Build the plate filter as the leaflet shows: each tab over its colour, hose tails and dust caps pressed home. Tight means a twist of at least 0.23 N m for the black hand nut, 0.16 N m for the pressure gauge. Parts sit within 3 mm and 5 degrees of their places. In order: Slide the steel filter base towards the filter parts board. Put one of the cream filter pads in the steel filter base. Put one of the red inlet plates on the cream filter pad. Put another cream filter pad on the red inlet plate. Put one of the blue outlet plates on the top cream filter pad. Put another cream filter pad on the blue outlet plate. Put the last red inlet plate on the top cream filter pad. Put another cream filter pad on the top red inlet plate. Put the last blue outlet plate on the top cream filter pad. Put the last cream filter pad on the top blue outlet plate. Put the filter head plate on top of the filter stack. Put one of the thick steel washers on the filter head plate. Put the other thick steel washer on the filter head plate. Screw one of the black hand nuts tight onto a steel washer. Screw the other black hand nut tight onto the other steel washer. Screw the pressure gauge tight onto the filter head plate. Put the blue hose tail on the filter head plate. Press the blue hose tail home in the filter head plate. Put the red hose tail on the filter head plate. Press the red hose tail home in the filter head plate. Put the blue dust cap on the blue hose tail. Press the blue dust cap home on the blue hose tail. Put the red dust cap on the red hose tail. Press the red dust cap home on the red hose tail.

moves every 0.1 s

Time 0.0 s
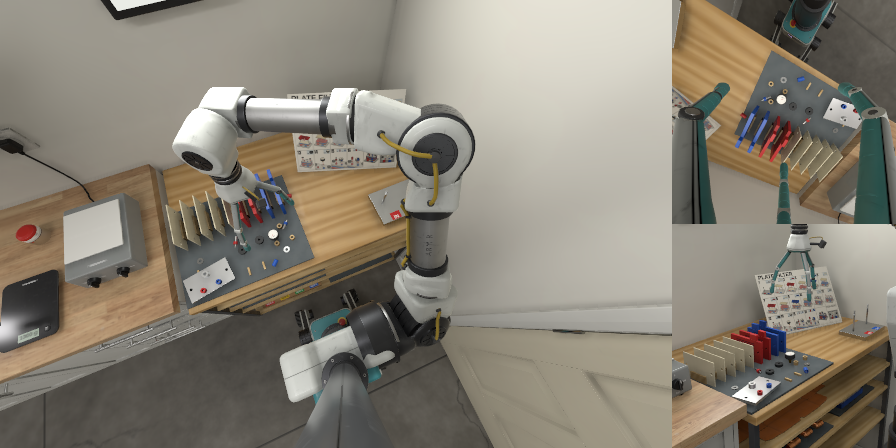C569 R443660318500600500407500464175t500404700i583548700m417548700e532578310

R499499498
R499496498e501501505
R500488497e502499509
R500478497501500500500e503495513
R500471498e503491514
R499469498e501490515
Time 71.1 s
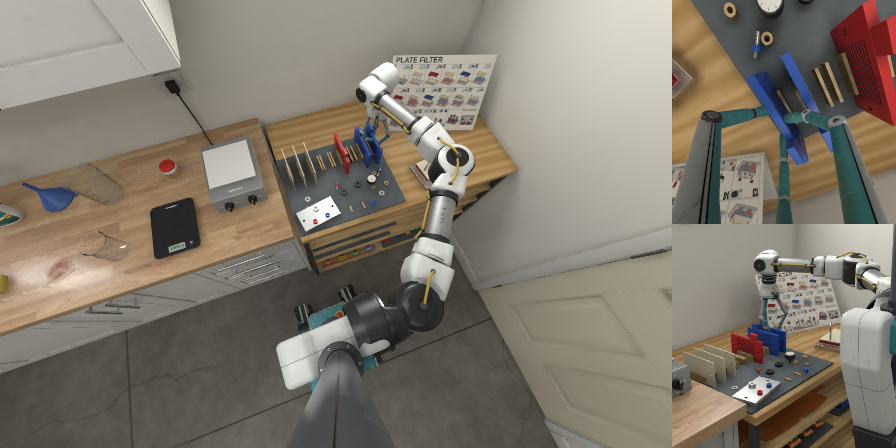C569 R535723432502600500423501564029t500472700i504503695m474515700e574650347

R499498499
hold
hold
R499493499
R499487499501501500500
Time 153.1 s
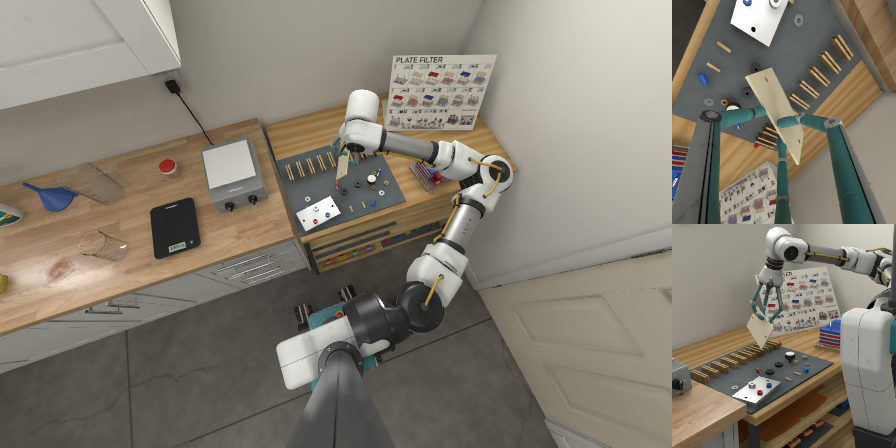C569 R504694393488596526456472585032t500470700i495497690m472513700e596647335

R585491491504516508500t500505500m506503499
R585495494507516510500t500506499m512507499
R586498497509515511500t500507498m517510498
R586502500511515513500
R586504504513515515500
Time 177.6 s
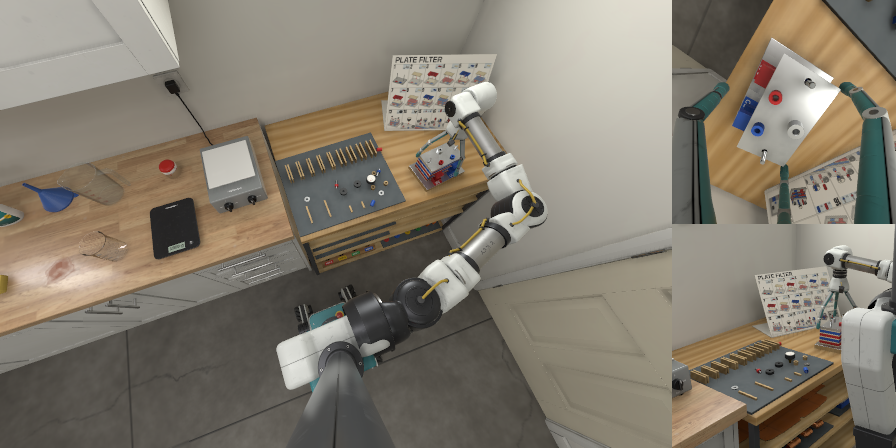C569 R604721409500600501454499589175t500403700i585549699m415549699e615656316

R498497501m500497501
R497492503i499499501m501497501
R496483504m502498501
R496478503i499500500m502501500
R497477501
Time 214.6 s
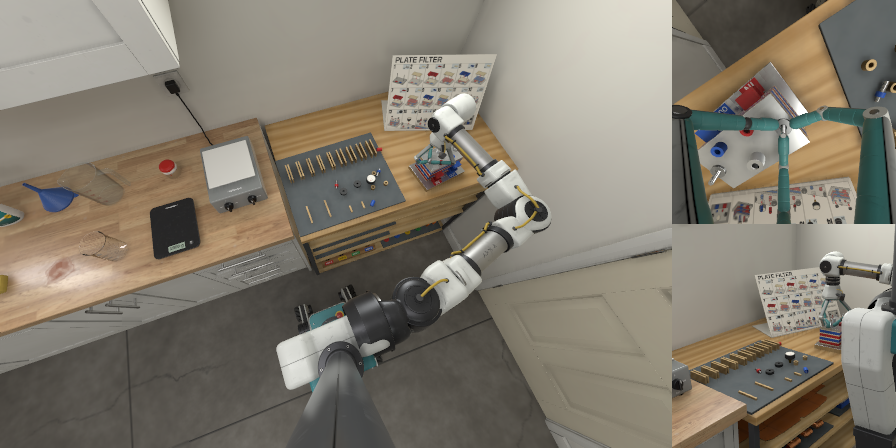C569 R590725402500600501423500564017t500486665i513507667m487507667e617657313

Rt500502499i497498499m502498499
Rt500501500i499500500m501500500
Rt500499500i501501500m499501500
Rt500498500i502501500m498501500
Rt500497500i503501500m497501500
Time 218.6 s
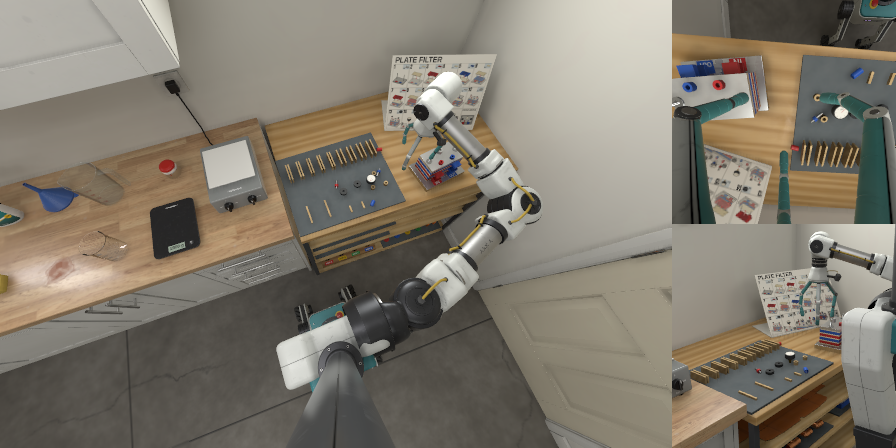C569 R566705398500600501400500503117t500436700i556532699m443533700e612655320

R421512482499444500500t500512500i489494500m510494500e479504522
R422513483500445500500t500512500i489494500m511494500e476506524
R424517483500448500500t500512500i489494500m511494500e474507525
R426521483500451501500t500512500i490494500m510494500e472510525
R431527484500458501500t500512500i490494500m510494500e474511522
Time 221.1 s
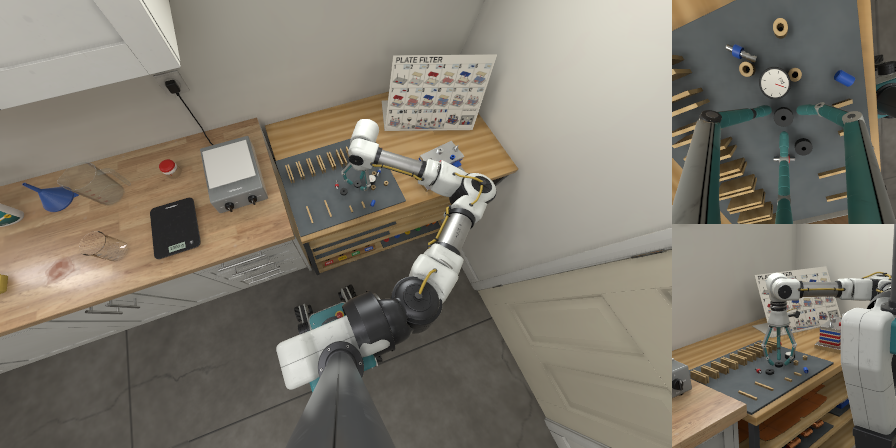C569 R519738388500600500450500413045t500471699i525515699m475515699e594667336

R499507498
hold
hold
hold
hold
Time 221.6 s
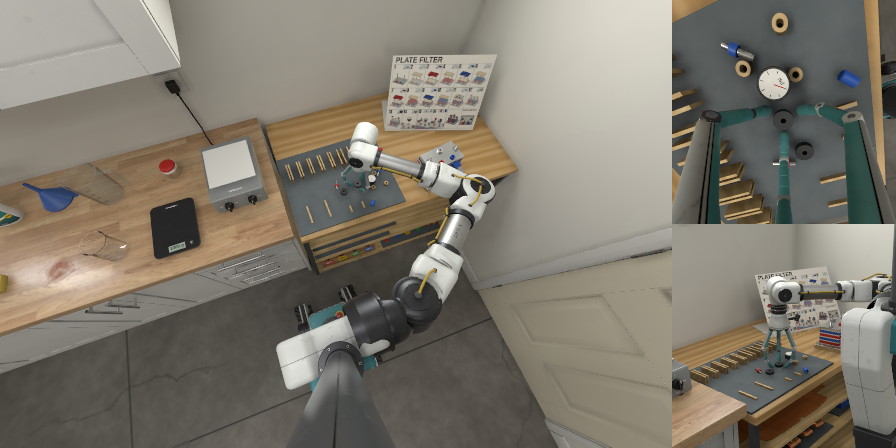C569 R519740388500600500450500413045t500471699i525515699m475515699e594668336

Rt500505500i496498500m504497500
Rt500510500i491495500m509495500
Rt500511500i490494500m510494500
Rt500502499i496498499m504498499
Rt500506498i491495497m509495497
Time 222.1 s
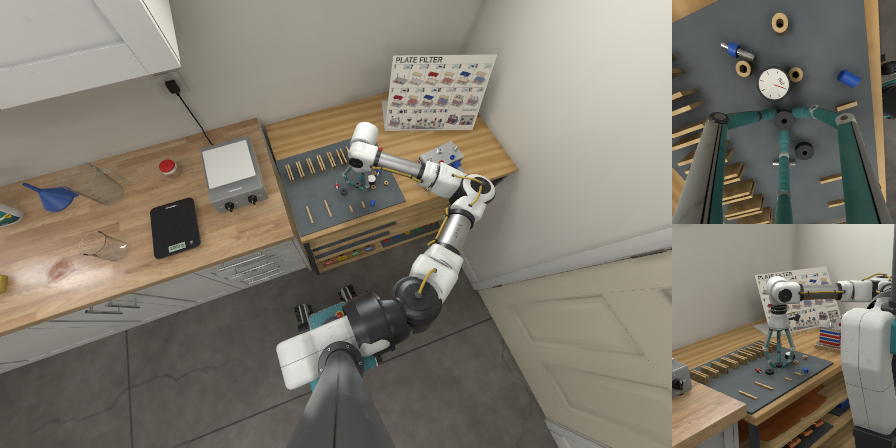C569 R519740388500600500450500413028t500480699i518510700m482510700e594668336

Rt500512496i485491494m515491494
R500496499t500513496i484491494m516490494
R500491499i485492495m516490494
R501479499t500511497
R502464500m517490494
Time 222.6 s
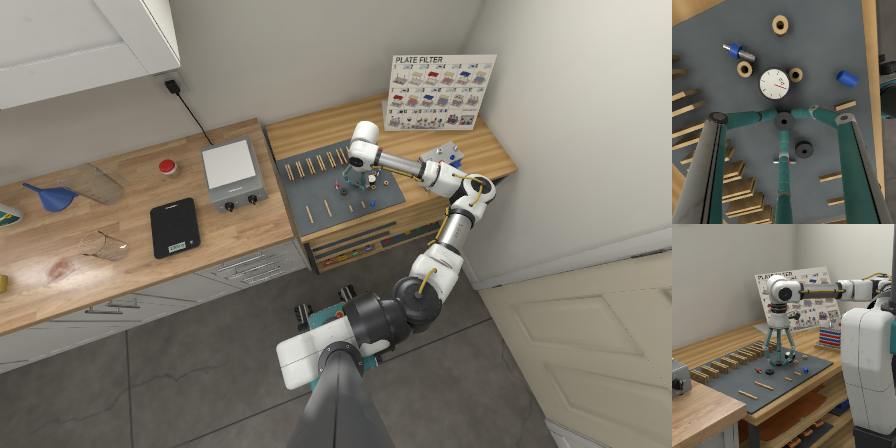C569 R519738388500600500450500413025t500482698i516509698m483510699e595667336

R509450502e505480499
R518442504
R532442508500499500500
R546450511
R560459516500498500500
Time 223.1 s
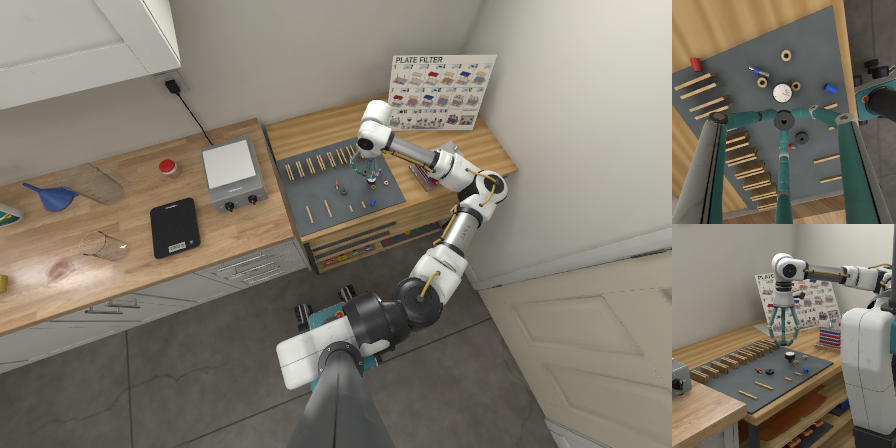C569 R525720390500600500451500413025t500482698i516509698m483510699e599660334

R569468518
R575473520
R577476521500499499500
R578476521500498499500
R578477521e515491485
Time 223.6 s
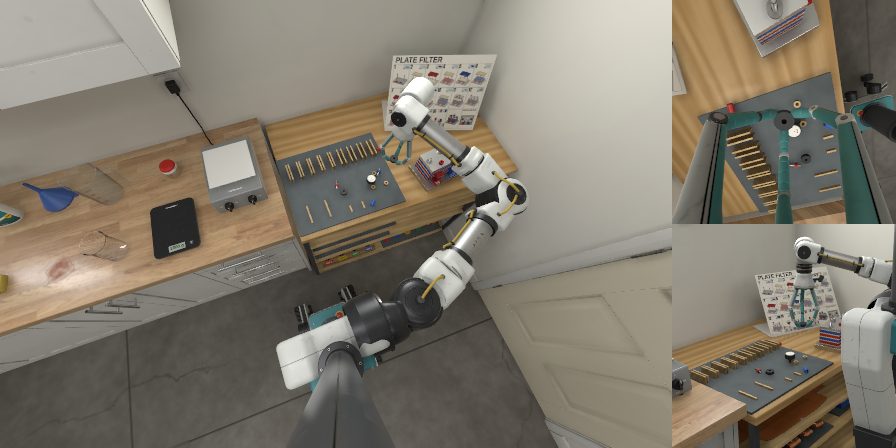C569 R555708399500600500453500412025t500482698i516509698m483510699e608656326

R578478521500498499500e512491487
R578479521
R579482521501498499500
R579485521
R580490521501498499500
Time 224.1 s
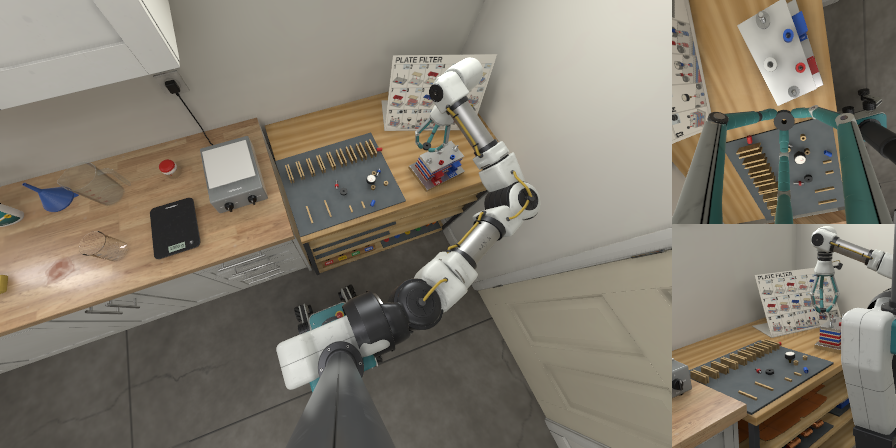C569 R586701408500600500455500411025t500482698i516509698m483510699e611653322

R580494520500498499500
R576500520500498499500
R569506518
R555513514501499499500t500510497i485493495
R537519508
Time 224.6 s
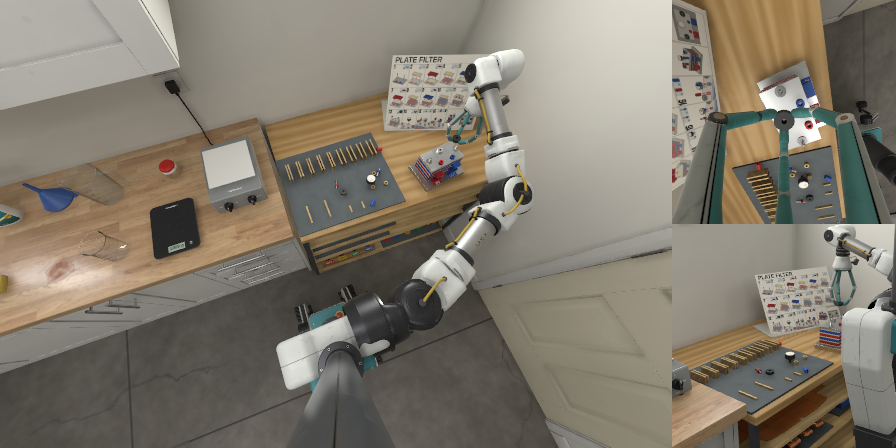C569 R614701415499600499457499410025t500482698i516509698m483510699e606652326

R520521504e495503504
R508518500
R502512499
hold
R499502498
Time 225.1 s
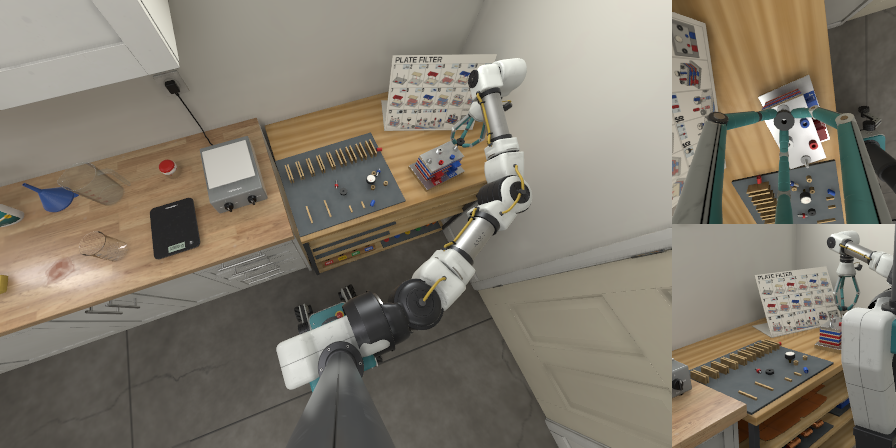C569 R619708417500600500457500410025t500482698i516510698m483510699e606653326

hold
hold
hold
hold
hold
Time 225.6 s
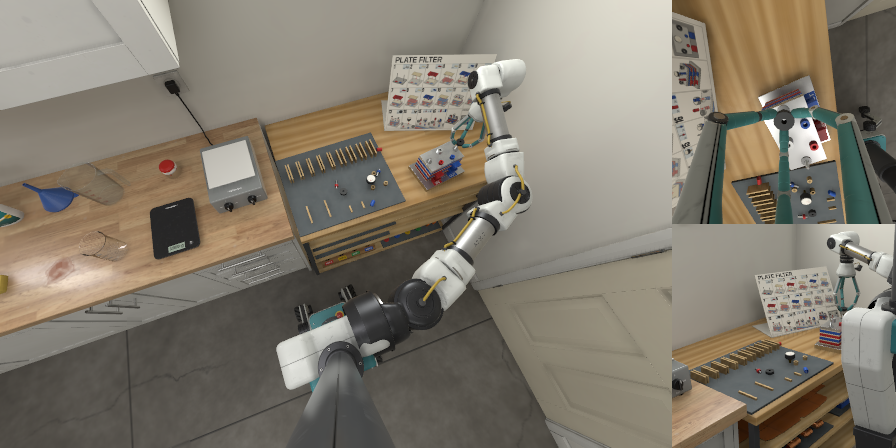C569 R619708417500600500457500410025t500482698i516510698m483510699e606654326

hold
R498499498
R498500498
R497502499
R498504499
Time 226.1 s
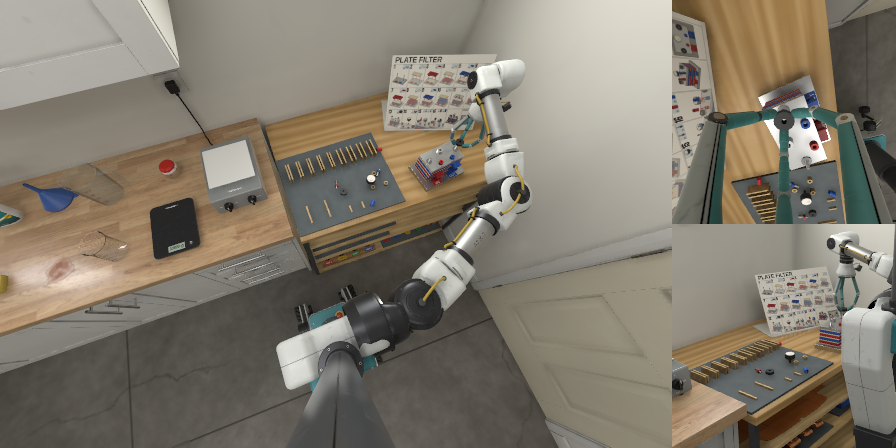C569 R619709417500600500457500410025t500482698i516510698m483510699e606654326

R498505499
R498506498i484494495m517489494
R499506497500499500500
R499506497
R499506498
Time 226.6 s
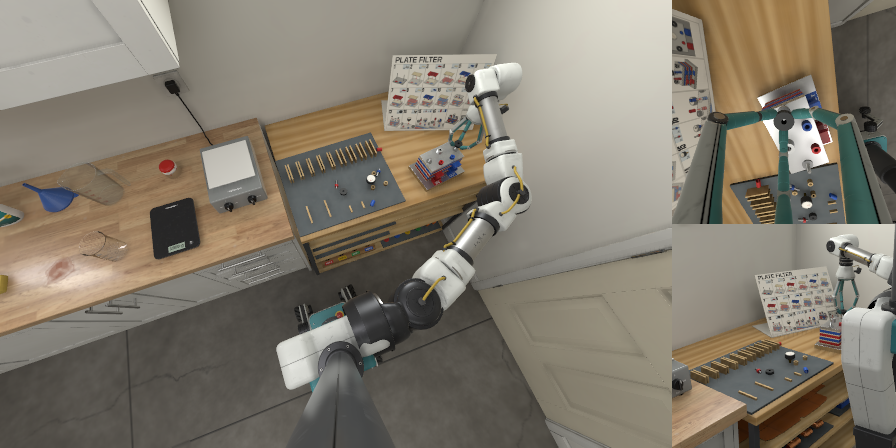C569 R619711417500600500457500410025t500482698i515510698m482509699e607655326

R499506498i486492495m518490493
R498506498
R498505498
R499505498
R499504498
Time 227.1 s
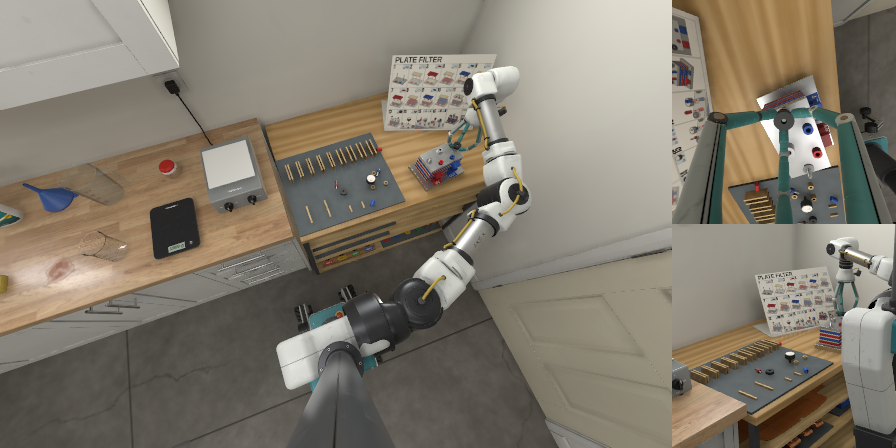C569 R619714417500600500458500409025t500481698i516509698m483509699e607656325

hold
hold
hold
R498498498500508500500
R498497498500517500500
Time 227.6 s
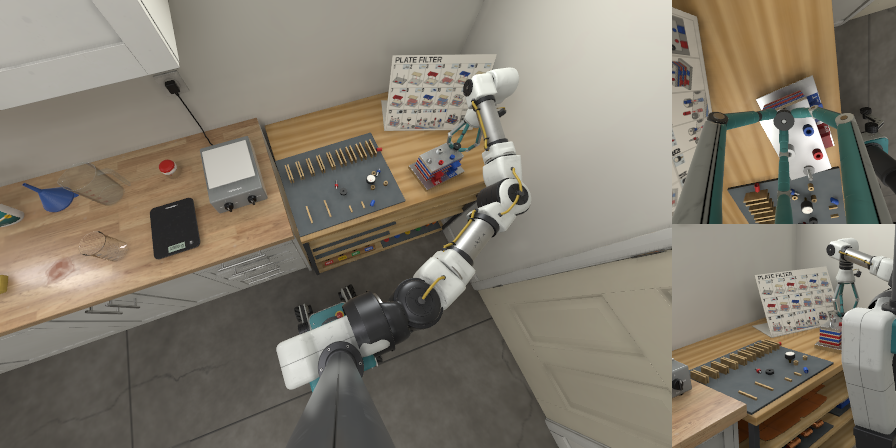C569 R619715417500600500457500410025t500481698i516509698m483509699e607656326

R498497498500536500500
R498497498500554500500i484495495m516490494
R498497498501567500500
R498497498501573500500e497500504
R498497498500575500500
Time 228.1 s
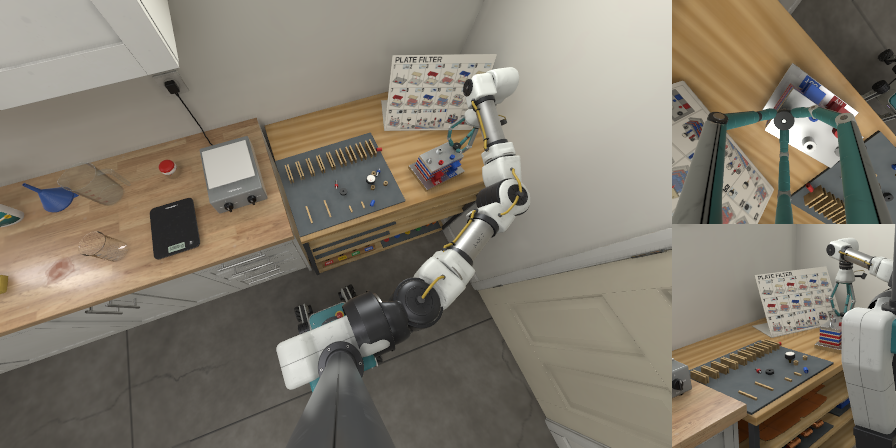C569 R619715417500600500410500456025t500481698i517509699m484510699e607656325

R498497498500576500500
R498498498500577500500
R498498498500577500500
R498497498500577500500m516489494e495499504
R498497498500577500500
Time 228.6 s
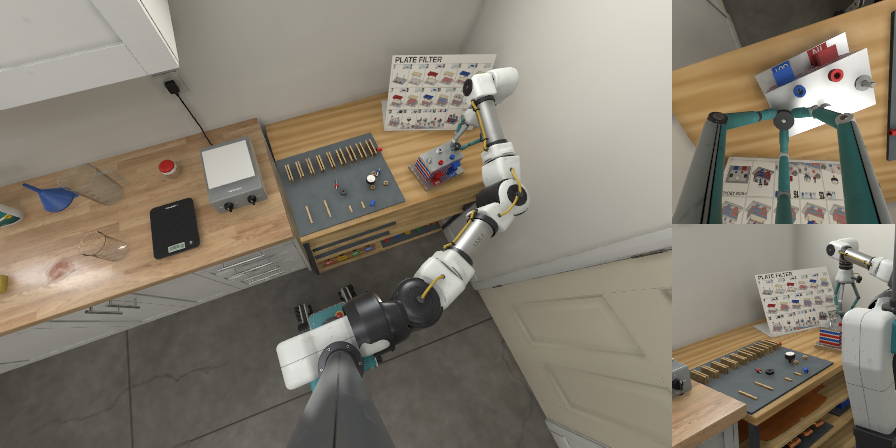C569 R619715417500600500415500553025t500481698i516509699m483510699e606657325

R499497498500577500500
R499498498500577500500
R499498498500577500500
R499498498500577500500
R499497498500577500500
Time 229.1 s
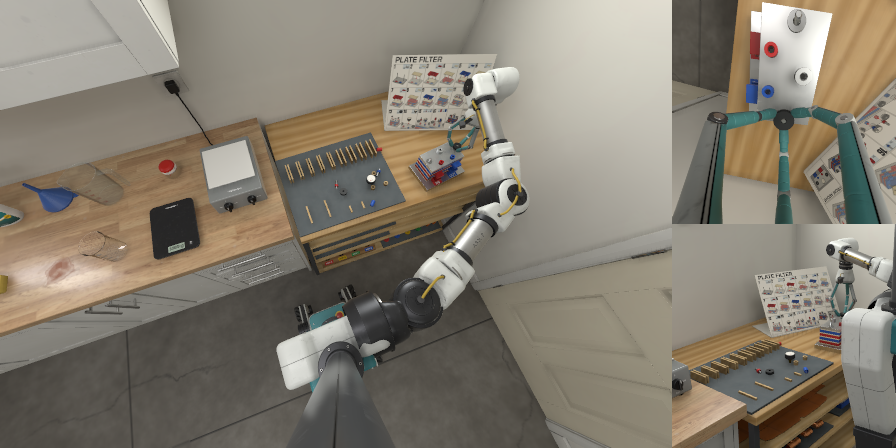C569 R619715417500600500501500600025t500481698i516509699m483509699e606657326

R499497498500577500500e495501505
R499498498500577500500
R499498498500577500500
R499498497500577500500
R499497497500577500500
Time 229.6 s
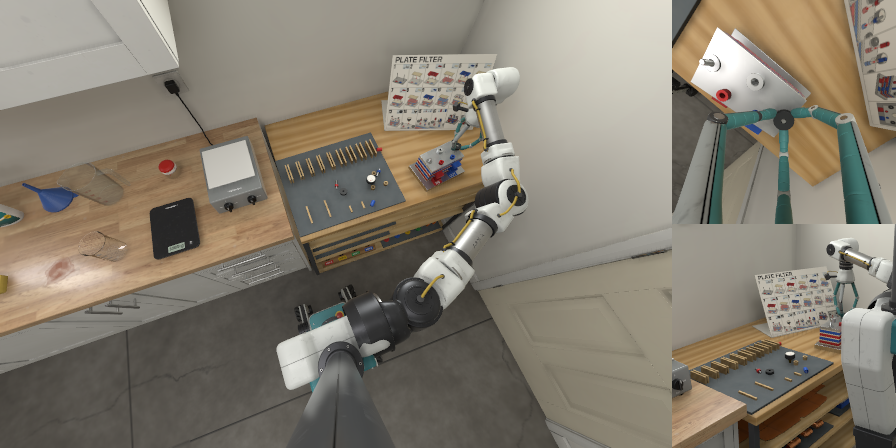C569 R619715417499600500586501551025t500481698i516509699m483509699e606658326

R499497497500577500500e496501505
R499498497500576500500
R498497497500576500500
R498498497500577500500
R498497497500577500500e496501505
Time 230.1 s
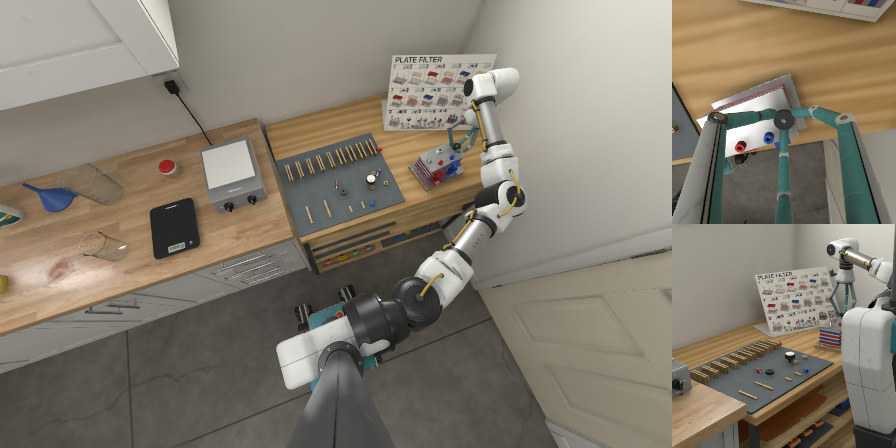C569 R619715417499600500593501463025t500481698i517509699m483510699e606659325

R498497497500573500500
R498497497500554500500
R498497497500532500500
hold
hold
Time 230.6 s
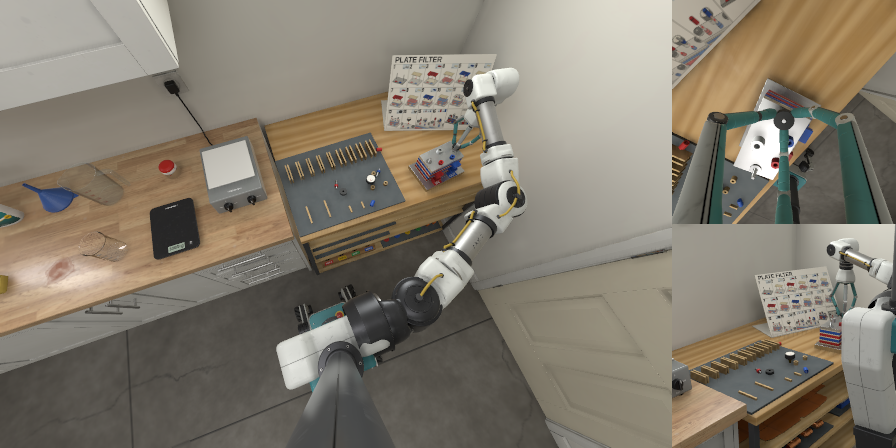C569 R619715417500600500540500408025t500481698i517509699m484510699e606659325

hold
Ri483495494m516488493
R498498498500499500500t500508498i487496496m512491495
R498497498500493500500t500503500i496499499m504497499
R498497498500485500500t500499500i501500500m500501500
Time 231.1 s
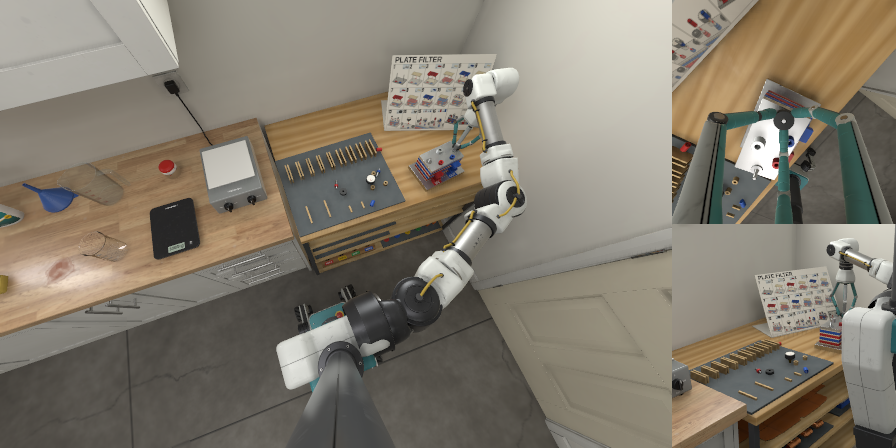C569 R619715417500600500540500408026t500480699i517509699m483509699e606659325

R498498498500471500500t500499500i501501500m499501500
R498498498500458500500t500498500i501501500m499501500
R499498498500444500500t500498500i502501500m498501500
R499498498500433500500t500498500m498501500e495498504
R499499498500427500500m499501500
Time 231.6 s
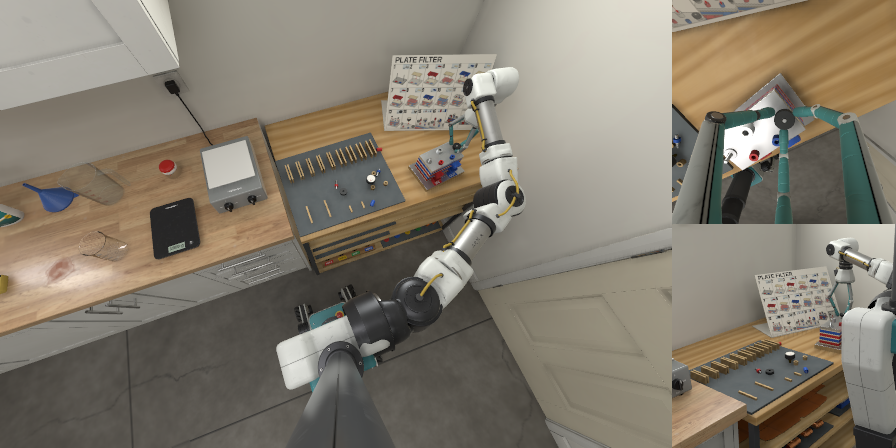C569 R619715417500600500582500443033t500477699i520511699m480511699e606659326

R499498498500424500500t500499500i502501500m499501500
R499498498500423500500t500499500m498501500
R499498498500422500500t500498500m498501500
R499499498500422500500i501501500e496498503
R499499497500422500500
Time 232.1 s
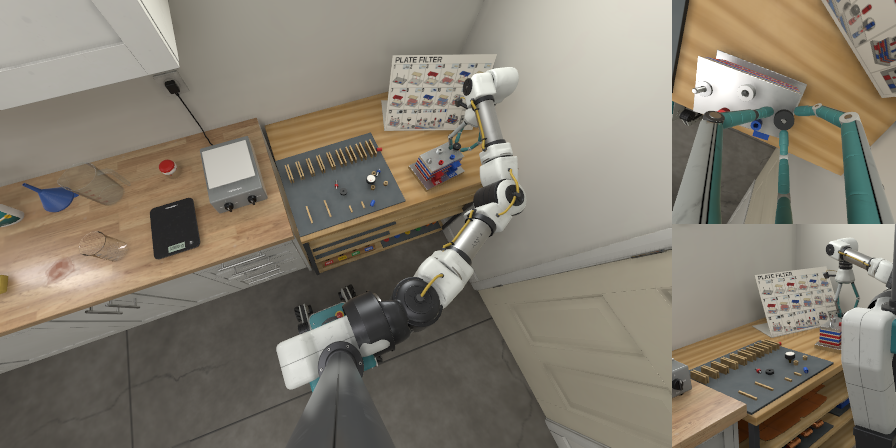C569 R619715417500600500591500541037t500475699i522512699m478512699e606658326

R500498497500422501500
R499498498500422501500
R499498498500423501500
R498498498500423500500e496497504
R499498498500423500500
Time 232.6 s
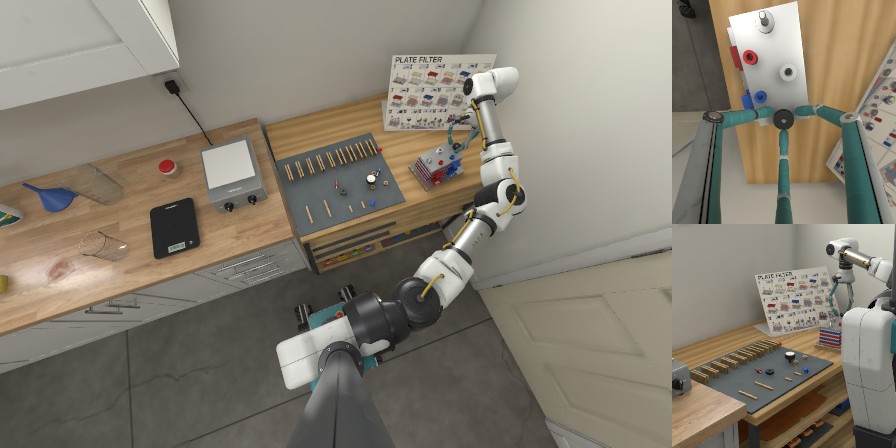C569 R619715417500600499512501599038t500475699i522513699m478513699e606657326

R499498498501422500500
R499499498500422500500
R499499498500422500500
R499498498500422500500
R499498498500422500500
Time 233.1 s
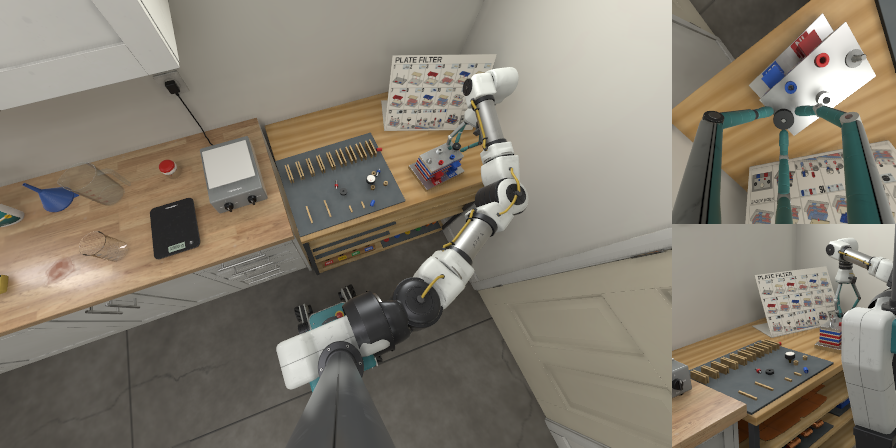C569 R619715417500600499420500561038t500475699i522513699m478513699e606657326

R499498498501422500500e498498503
R499498498501423500500
R499498498501423500500
R499498497500423500500
R499499497500422500500
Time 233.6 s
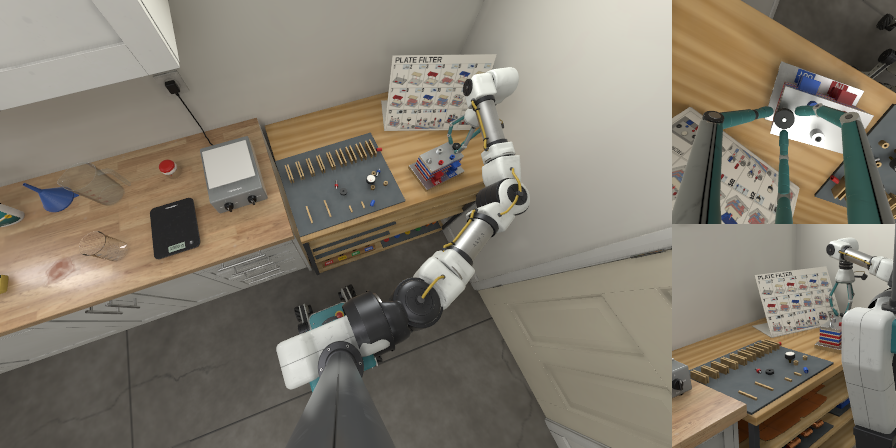C569 R619715418500600500407500463038t500475699i522513699m478513699e607656326

R499499497500422500500e497498503
R499498498500422500500
R499498498501426500500
R499498498501445500500
hold
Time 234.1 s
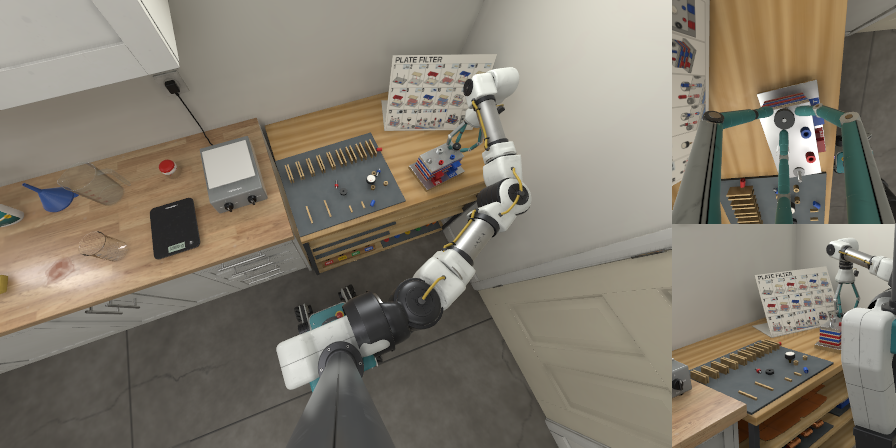C569 R619715417500600500473500404038t500475699i522513699m478513699e607656325

hold
R499498498
hold
hold
R499498498500503500500t500501500i498499500m502499500
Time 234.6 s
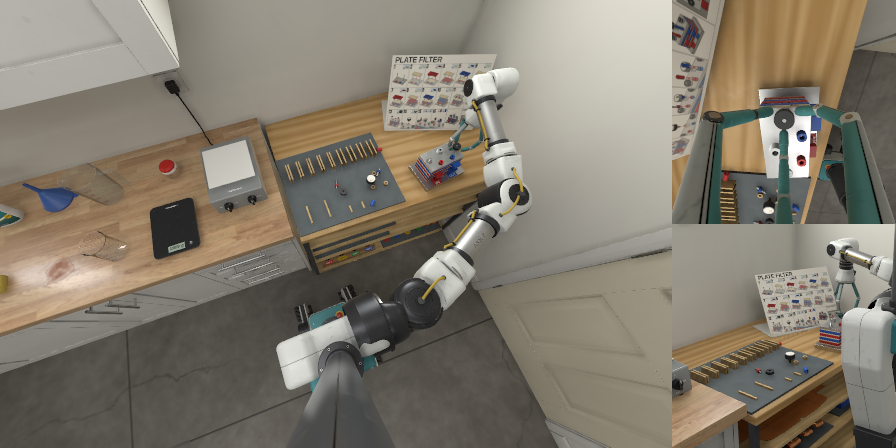C569 R619715417500600500492500400038t500475699i522513699m478513699e607656325

R499498498500508500500t500507500i493496500m504498500
R499498498500522500500t500509500i496498500
R499498498500537500500t500504500i496498500m504498500
R499499497500552500500t500498500i501500500m504498500
R499499497500563500500e496500505
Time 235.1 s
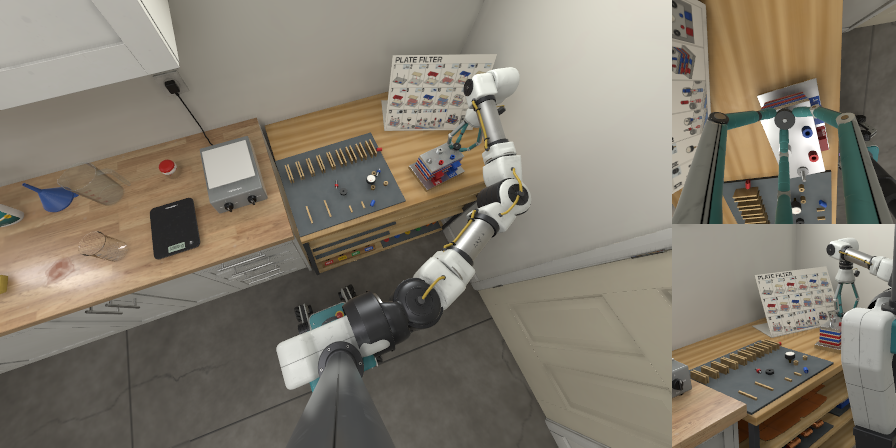C569 R619715417500600500461500408029t500479699i519510700m483510699e607656325

R499499497500569500500t500505499i495498499m503498499
R499498498500572500500t500511497i487494496m510494496
R499498498500572500500t500515496i482490494m516489494
R499498498500573500500t500510497i489493496m510491496
R499498498500573500500e495500505
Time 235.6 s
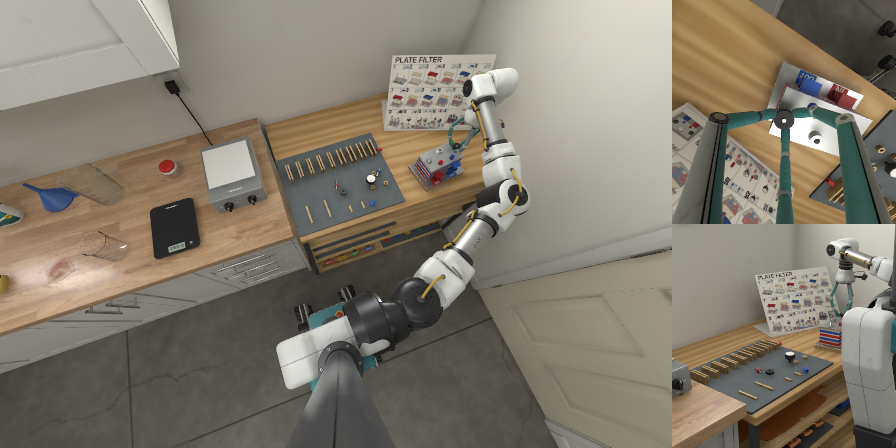C569 R619715417500600500405500468025t500481699i517510699m485511699e607657325

R499498498500573500500
R499498498500573500500
R499498498500573500500
R499498498500573500500
R498498498500573500500
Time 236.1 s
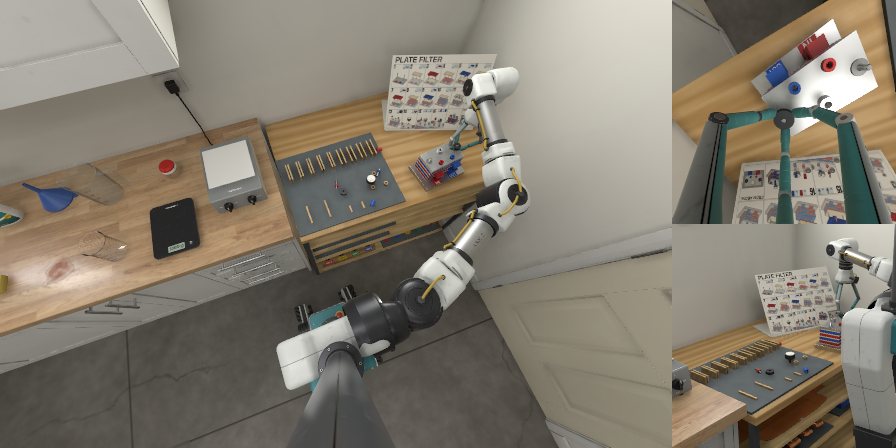C569 R619715417500600500426500567025t500481699i517510699m485511699e607657325

R498498498500573500500
R498498498500573500500e494500506
R498498498500573500500
R498498498500573500500
R498498498500573500500
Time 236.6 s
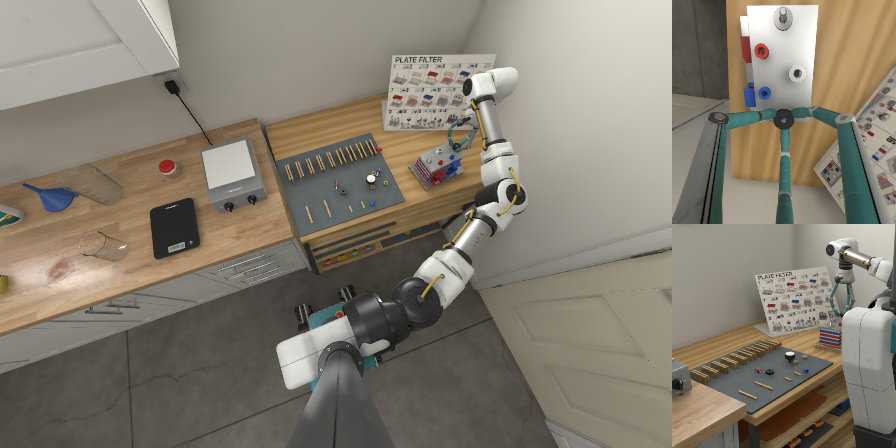C569 R619715417500600499514501599025t500481699i517510699m485511699e606657326

R498498498500573500500
R498498498500573500500i489494496m509490496e496501502
R498498498501573500500
R499498498501573500500t500511497i487492496m513488495
R499498498500573500500t500510497i490493496m511490495
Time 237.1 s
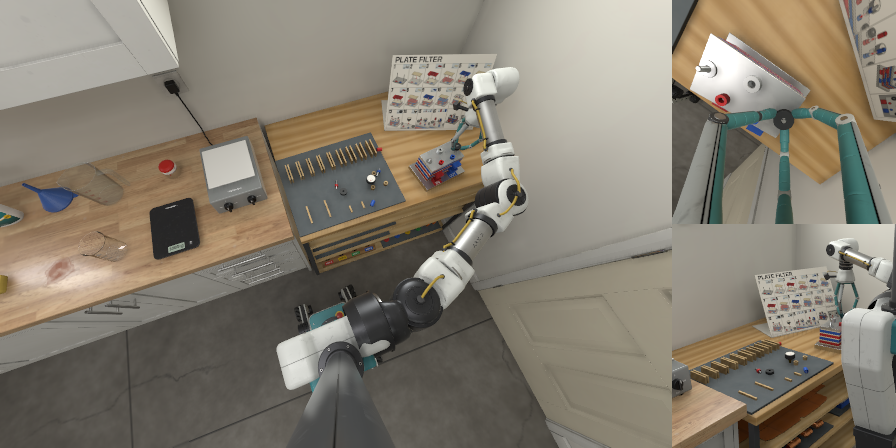C569 R619715417500600500590500544025t500481699i516510699m484511699e606657326

R499498498500573500500
R498498498500573500500t500509498i491493497m510491496
R498498498500573500500e496501502
R498498498500573500500t500511497i489492496m513490495
R498498498500573500500t500512496i487491495m514489494
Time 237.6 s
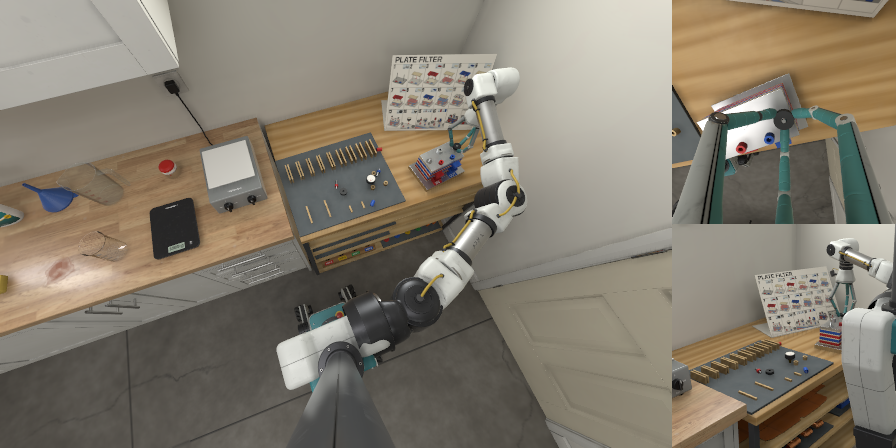C569 R619715417499600500587501451025t500481699i516510699m484511699e606658326

R498498498500570499500t500513496i485489494m516487494
R498498498500552499500
Rm515487494
hold
hold
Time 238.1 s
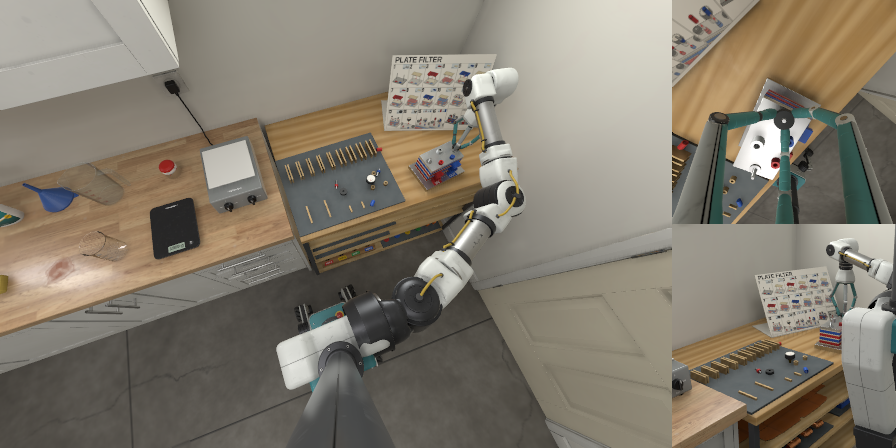C569 R619715417500600500541500409025t500482699i516510699m485511699e606659326

hold
R499498498
R499498498500499500500t500510497i488492496m511490496
R499498498500494500500t500503499i496497499m504497499
R499498498500486500500t500499500i501500500m499500500
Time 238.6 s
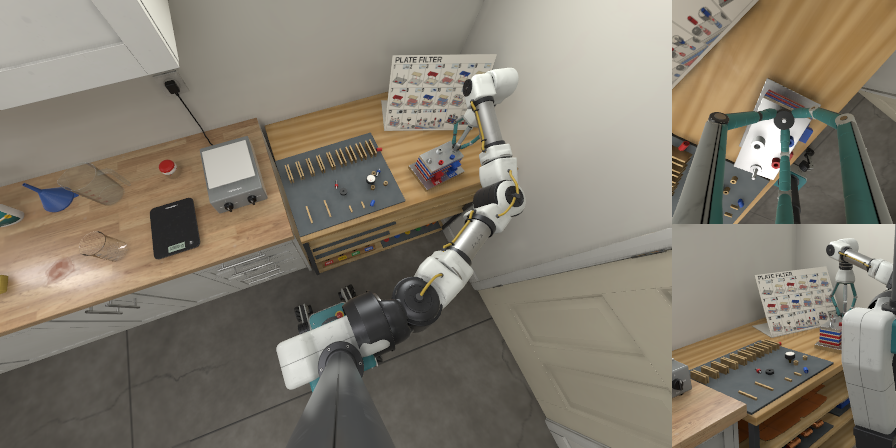C569 R619715417500600500541500409026t500481699i517510699m484511699e606659326

R499498497500472500500t500499500i501500500m499501500
R499498497501458500500t500498500i502500500m499501500e499498502
R499498497500444500500t500498500i502500500m499501500
R499498498500434500500t500496500i503501500m497502500
R499499498500427500500
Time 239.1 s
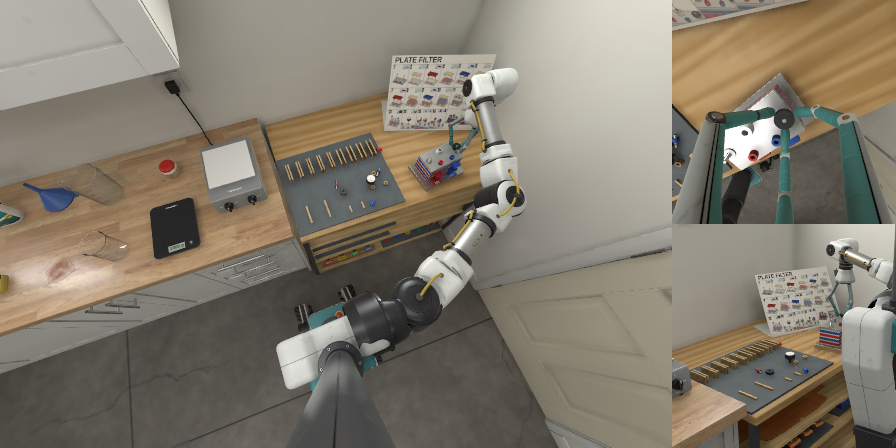C569 R619715417500600500583500444033t500477699i520512700m482513699e606659326

R499499498500424500500m497501500
R499499498500423501500t500499500i501500500m498500500e496497503
R499498497500423501500i501500500m498499500
R499498498500423500500
R499498498500422500500
